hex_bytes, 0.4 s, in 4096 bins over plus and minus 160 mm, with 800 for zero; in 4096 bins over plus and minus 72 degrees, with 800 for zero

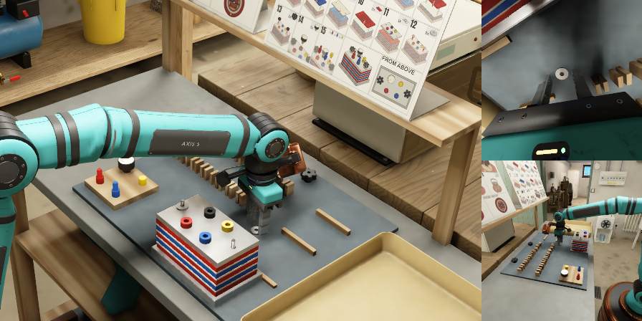R 92 1109 1385, 0 100 0, -50 0 87, 40. Base. Camera 1146, 3 56 83, 100 -5 0

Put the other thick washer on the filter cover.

7FE809866800800800A37800800800
